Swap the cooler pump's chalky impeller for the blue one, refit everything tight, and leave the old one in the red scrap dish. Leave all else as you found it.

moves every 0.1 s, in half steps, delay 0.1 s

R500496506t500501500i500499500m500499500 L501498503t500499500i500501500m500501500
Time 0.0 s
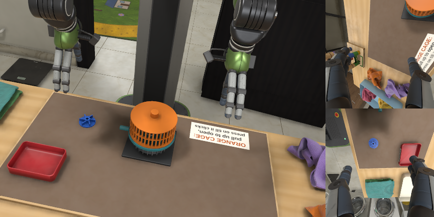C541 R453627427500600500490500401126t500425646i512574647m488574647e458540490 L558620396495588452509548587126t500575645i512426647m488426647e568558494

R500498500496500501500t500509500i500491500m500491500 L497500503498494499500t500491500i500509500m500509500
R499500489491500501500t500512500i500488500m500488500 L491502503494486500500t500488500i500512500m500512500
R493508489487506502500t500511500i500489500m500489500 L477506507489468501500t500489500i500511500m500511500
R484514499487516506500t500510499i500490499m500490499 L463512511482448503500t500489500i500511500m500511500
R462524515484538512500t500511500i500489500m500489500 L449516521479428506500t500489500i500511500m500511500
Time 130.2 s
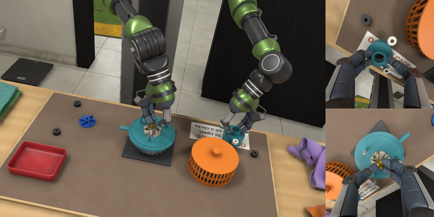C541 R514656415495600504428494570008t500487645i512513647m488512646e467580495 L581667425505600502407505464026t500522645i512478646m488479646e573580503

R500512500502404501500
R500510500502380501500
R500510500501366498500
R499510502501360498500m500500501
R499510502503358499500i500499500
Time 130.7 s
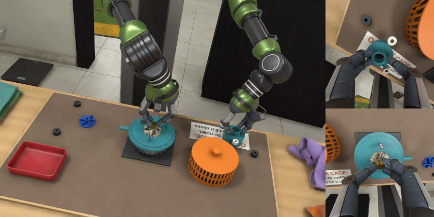C541 R515657415492600499400492496009t500486645i512513647m488512646e468579488 L581667425505600502407505464026t500522645i512478646m488479646e573580503

R497510501502358501500
R498510499502358501500
R496512499502358501500
R497512497502358501500i500499500
R497512497504358501500
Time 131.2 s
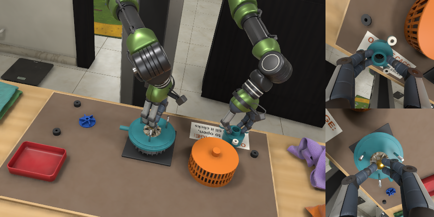C541 R514657416497600492457491410009t500486646i512513647m488512647e474573475 L581667425505600502407505464026t500522645i512478646m488479646e573580503

R497512495503358503500t500502500
R497512495501358503500
R496512492501360503500
R496512492501360503500m500501501
R498512493501358503500
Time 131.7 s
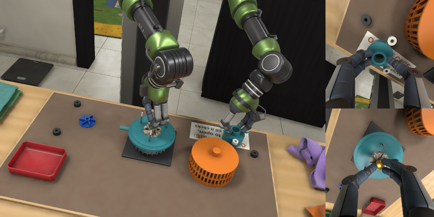C541 R513656416505600493560492420009t500485646i512512647m488512647e481569470 L581667425505600502407505464026t500522645i512478646m488479646e573580503

R498510493501358503500
R498510493499358502500t500503499m500502500
R500510494499358502500
R500510494499358502500
R502510492499358502500i500499499
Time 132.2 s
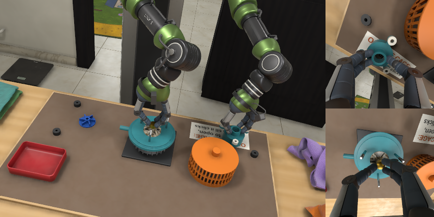C541 R513656415508600501598492516009t500486646i512512647m488513647e481573479 L581667425505600502407505464026t500522645i512478646m488479646e573580503

R502508494497358501500
R504508495497358501500t500503499
R503508497498358499500t500503500
R505508497498364499500
R505508497498370499500m500500501
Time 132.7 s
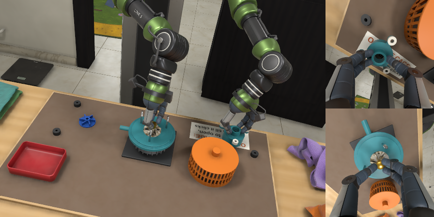C541 R513656414502600508531492595010t500486646i512512646m488513647e472579491 L581667425505600502407505464026t500522645i512478646m488479646e573580503

R503504497498398499500
R501496498498440499500t500504499m500499500
R501494498498492499500i500499500
R498496499501542498500
R499498497501584498500t500499500i500500501
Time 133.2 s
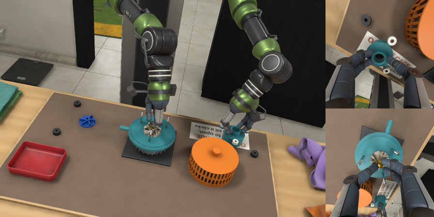C541 R514655415498600507481493598006t500489645i512512646m488513647e468580495 L581667425505600502407505464026t500522645i512478646m488479646e573580503

R497502497500612500500t500498500
R497504495500628500500t500497500
R497504495502634501500
R497504495503636499500
R499504497503636499500
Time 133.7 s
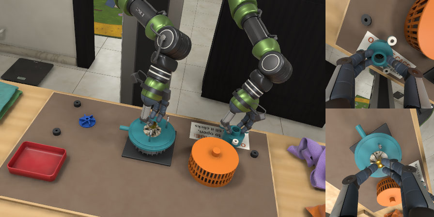C541 R513654415506600506565492576008t500487645i512512647m488513647e473578490 L581667425505600502407505464026t500522645i512478646m488479646e573580503

R499506497503636499500
R500506500501636496500
R500506500501636496500
R500506500501634496500
R501506498501634496500
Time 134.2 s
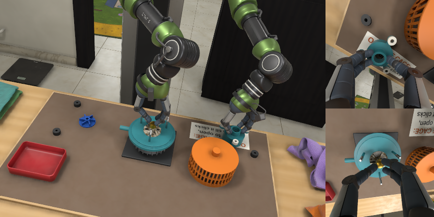C541 R513654416511599497597488480009t500487645i512512647m488513647e479574479 L581667425505600502407505464026t500522645i512478646m488479646e573580503

R503506499501634496500
R503506497501636498500
R503506497502636501500
R504506495504636501500
R506506496504634499500
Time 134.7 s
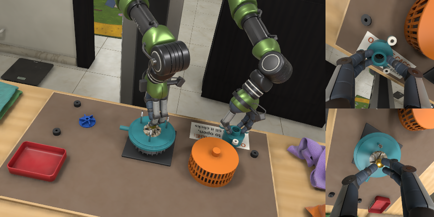C541 R514654416504599487531487406009t500487645i512512647m488513647e479572474 L581667425505600502407505464026t500522645i512478646m488479646e573580503

R504506495505634497500
R504506495505636497500
R502506494506636496500
R504504495506636496500
R502504494504636495500
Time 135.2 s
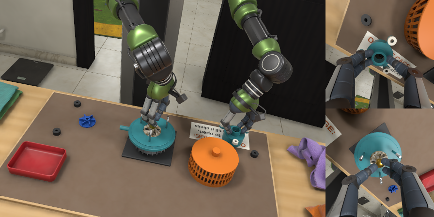C541 R514654416493600493433490426009t500487645i512512647m488513647e474574477 L581667425505600502407505464026t500522645i512478646m488479646e573580503

R502506494501634496500
R500506494501634496500
R501506492501634498500
R500506494499632497500
R500508494498626499500
